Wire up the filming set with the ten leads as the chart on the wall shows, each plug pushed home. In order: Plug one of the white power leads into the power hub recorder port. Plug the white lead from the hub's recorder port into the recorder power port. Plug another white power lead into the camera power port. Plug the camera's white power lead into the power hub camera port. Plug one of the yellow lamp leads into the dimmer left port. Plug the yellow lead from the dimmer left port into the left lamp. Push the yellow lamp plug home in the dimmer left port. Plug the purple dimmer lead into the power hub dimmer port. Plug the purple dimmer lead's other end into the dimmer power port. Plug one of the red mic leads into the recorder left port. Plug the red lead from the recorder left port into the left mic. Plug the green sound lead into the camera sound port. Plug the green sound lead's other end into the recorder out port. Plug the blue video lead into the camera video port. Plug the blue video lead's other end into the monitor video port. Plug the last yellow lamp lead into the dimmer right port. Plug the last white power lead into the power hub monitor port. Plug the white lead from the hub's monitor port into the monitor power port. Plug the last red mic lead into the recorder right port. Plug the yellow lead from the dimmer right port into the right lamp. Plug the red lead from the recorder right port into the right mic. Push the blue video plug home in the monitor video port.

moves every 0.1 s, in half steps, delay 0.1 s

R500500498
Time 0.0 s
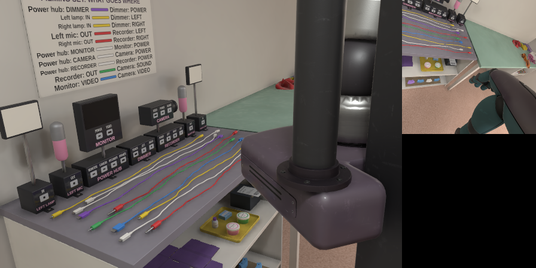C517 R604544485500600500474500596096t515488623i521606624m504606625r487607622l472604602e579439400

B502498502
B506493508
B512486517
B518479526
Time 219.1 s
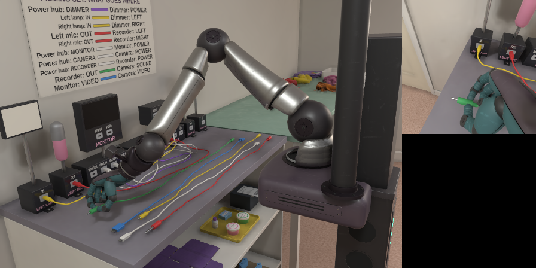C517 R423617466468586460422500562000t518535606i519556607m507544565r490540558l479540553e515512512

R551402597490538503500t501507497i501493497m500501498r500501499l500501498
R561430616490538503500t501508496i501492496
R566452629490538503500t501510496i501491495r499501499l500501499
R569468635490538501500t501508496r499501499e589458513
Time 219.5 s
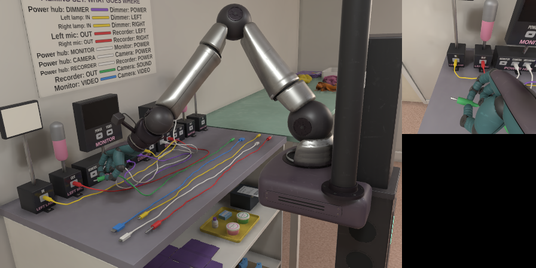C517 R430602481458583462436503577001t518535606i519556607m507545562r490541557l478541551e530500511

R571476637492538501500t501507497i501493496
R571478637492536499500t501504498i501495498r500501499
R573480638492536499500
R571480637492538499500
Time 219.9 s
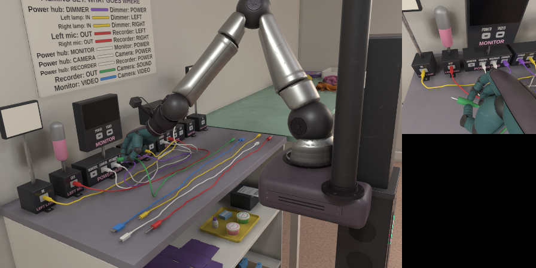C517 R440598502451581468453506588001t518535606i519556608m507545562r490542556l478542551e543494511

R571480637494538499500
R571480639494538499500e558478481
R571480637494538497500e550480483
R571480639496538498500e544484482
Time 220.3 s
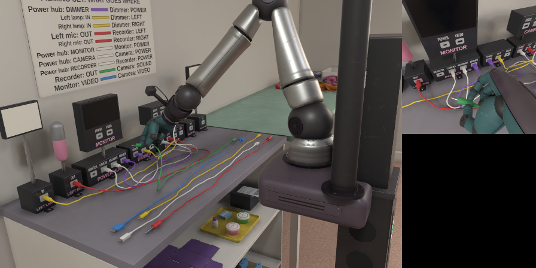C517 R451595523445580475471510595001t518535606i519556608m507545562r490543556l478542551e553490509

R571478637496538496500e536486483
R571478637496538496500
R571478637498538496500
R569478637498538496500
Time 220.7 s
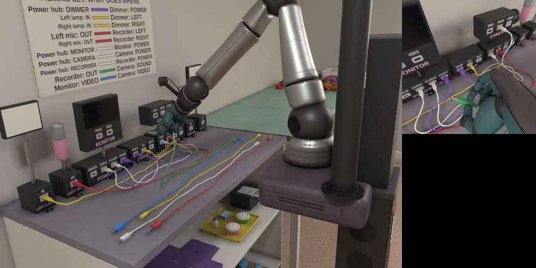C517 R462592545443581485491513599001t518535606i519556608m507545562r490543556l478542551e558488506

R569478639498538496500
R565478639500538496500
R563478641500538496500
R559476640503538494500
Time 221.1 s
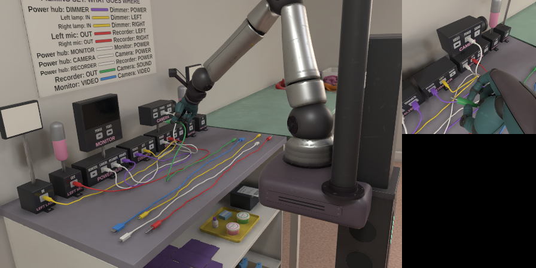C517 R472589567442582496512513598001t518535606i519556608m507545562r490543556l478542551e561489509

R555474642503538494500
R549474643503538494500
R540476646503538494500
R520490647503538494500
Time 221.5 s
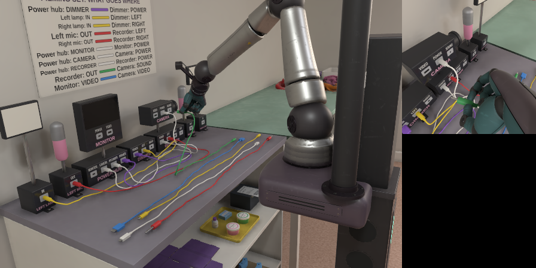C517 R481586590445583508532512594001t518535606i519556608m507545562r490543556l478542551e562493517

R498506642504538496500t500505498i501494497
R468530626504534496500t500506498i501493496
R444548603504528496500t501508497i502492495
R434548576t501509496i502491495
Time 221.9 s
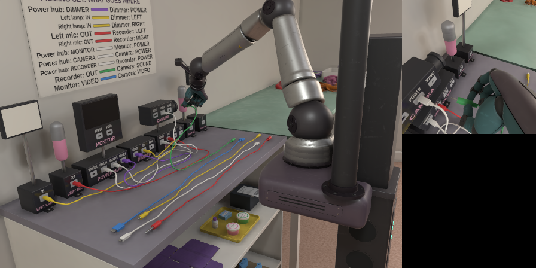C517 R481587612450584519549510586001t518535606i519556608m507545562r490543556l478542551e554502530

R441538553t501510495i502490494
R461520530t501512494i501489493
Rt501510495i501491494
Rt501506497i499494496
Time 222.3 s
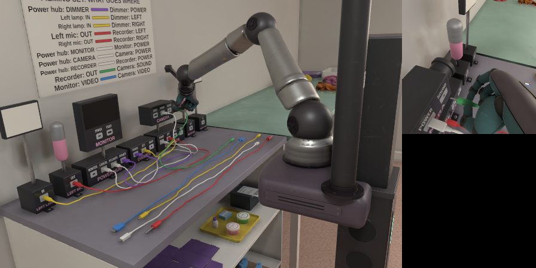C517 R472593621452585522554509584001t517535606i523556608m507545562r490543556l478542551e547510536

Rt502505498i497495497
R500500498
hold
Ri501496497
